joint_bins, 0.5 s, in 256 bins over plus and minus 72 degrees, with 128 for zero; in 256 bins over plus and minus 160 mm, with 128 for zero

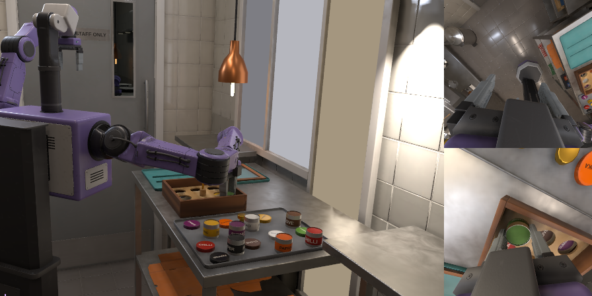R joints 154 98 27 110 46 114 -100, 411 -471 52, 0 0 -100, -98 20 0, 49. L joints 160 5 -5 51 51 -140 47, 499 309 472, 0 0 -100, 0 -100 0, 94. Torso joints 766. Base. Camera -972 -954 561, 91 34 -22, 36 -93 4

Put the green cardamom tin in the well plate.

122 126 132 128 131 125 130 107 128 128 128 127 128 128 128 255 128 128 128 128
